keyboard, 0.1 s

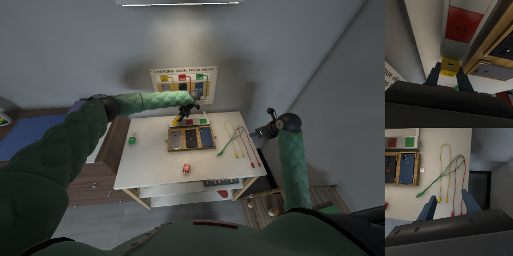R 354 613 467, -18 88 43, 93 1 36, 60. L -95 733 700, -49 87 -3, 7 0 -100, 38. Base. Head -6 50. Camera 1611, 0 77 64, 100 0 0

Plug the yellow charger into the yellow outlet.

L> a4 r5 s1 i1 l7 x10 B 0 0 -0.1
